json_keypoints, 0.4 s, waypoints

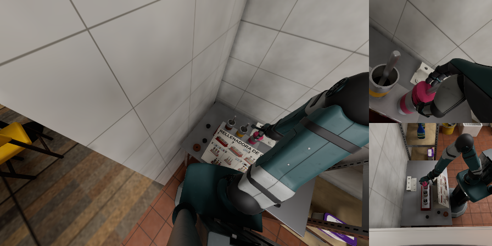R 441 -191 222, -3 5 -100, 86 -51 -5, 47, tips 15 16 124, 24 76 125, 6 80 126. Base. Camera 5 189 931, 49 12 -86, 24 -97 0
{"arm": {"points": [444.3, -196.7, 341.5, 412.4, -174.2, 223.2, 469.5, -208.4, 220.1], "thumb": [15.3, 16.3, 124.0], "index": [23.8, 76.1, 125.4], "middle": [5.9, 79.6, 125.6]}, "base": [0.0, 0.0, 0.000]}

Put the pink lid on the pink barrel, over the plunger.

{"arm": {"points": [435.5, -191.6, 335.3, 415.9, -176.2, 215.1, 460.3, -202.8, 215.6], "thumb": [15.7, 31.5, 121.5], "index": [22.8, 68.5, 124.2], "middle": [6.0, 68.9, 123.2]}}
